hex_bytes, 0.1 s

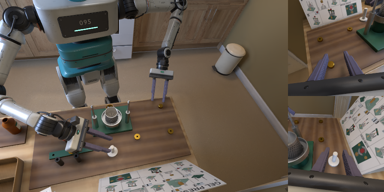R -67 746 264, 81 59 -3, -3 0 -100, 44. L 174 781 544, -5 61 -79, -100 0 6, 51. Base. Camera 860, 10 81 58, 99 -12 0

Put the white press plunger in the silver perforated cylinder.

800800800800800800A8A7C479D7F38127F67F5996800800800
